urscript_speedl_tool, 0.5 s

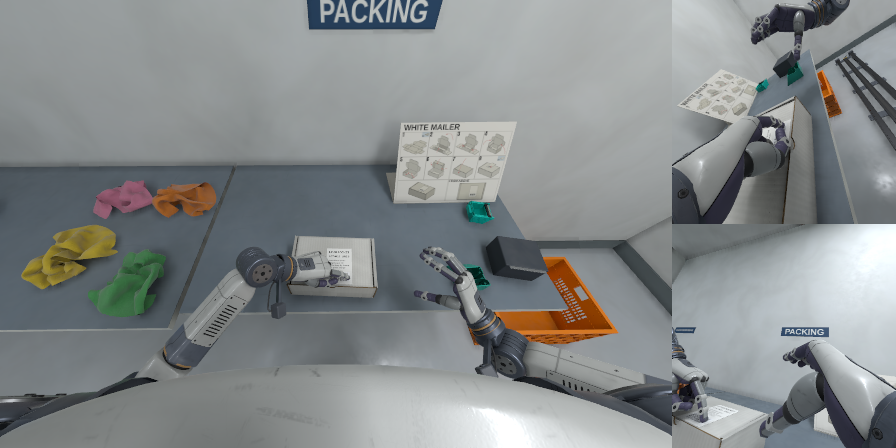R 208 501 226, -74 32 59, 2 -87 50, 96, tips 15 -11 123, 21 100 126, 4 104 126, -12 104 121, -28 103 103. L -32 611 252, 20 98 7, -92 21 -33, 0, tips 33 -78 94, 29 -112 121, 5 -40 64, -10 -38 59, -22 -37 54. Base. Head 0 53. Camera 1485, 0 80 60, 100 0 0

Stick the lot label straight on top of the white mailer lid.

speedl(in_tool([0.000, 0.000, 0.000, 0.00, 0.00, 0.00]), a=5) # right
rq_move(0) # right
set_thumb([0.000, 0.000, 0.000]) # right
set_index([0.000, 0.000, 0.000]) # right
set_middle([0.000, 0.000, 0.000]) # right
set_ring([0.000, 0.000, 0.000]) # right
set_little([0.000, 0.000, 0.000]) # right
speedl(in_tool([-0.056, -0.020, 0.017, 0.00, 0.00, 0.00]), a=5) # left
rq_move(255) # left
set_thumb([0.000, 0.000, 0.000]) # left
set_index([0.000, 0.003, 0.000]) # left
set_middle([0.000, 0.000, 0.000]) # left
set_ring([0.000, 0.000, 0.000]) # left
set_little([0.000, 0.000, 0.000]) # left
set_base([0.000, -0.001, 0.000])
set_head([0.00, 0.00])
